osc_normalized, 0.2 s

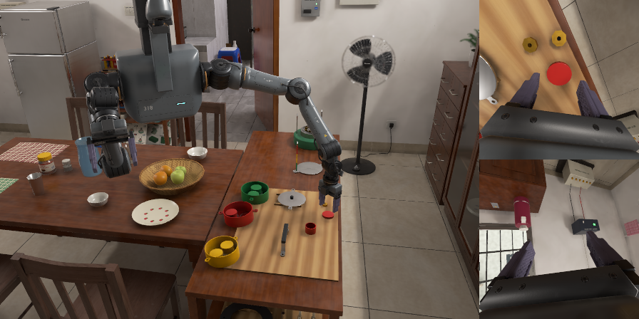R 674 -225 621, 78 0 -62, 0 100 0, 94. L 327 644 64, 0 0 -100, 93 36 0, 68. Base. Camera 1742 -196 1144, -85 26 -46, 31 95 -3

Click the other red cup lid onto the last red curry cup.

[0.000, 0.000, 0.000, 0.000, 0.000, 0.000, -1.00, -0.001, 0.002, -0.106, 0.000, 0.000, 0.000, -0.45, 0.000, 0.000, 0.000]
